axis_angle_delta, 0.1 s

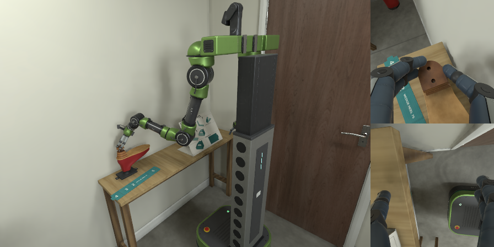R 342 -491 24, 12 -10 -99, -99 -10 -11, 126, tips 0 -75 146, 12 74 147, -12 74 147. L 567 548 235, 11 66 -74, 93 -33 -16, 29, tips 0 24 146, 12 -17 145, -12 -27 147. Base. Camera -667 959 830, 72 -59 -36, -65 -76 -6

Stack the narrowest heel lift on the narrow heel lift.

right position: 0.0 0.0 0.0; rotation: -0.07 -0.96 0.26 0.1
left position: 0.0 0.0 -0.4; gripper: 1.4; thumb: 0.0 -0.7 -0.2; index: 0.0 -0.1 0.0; middle: 0.0 1.4 -0.3
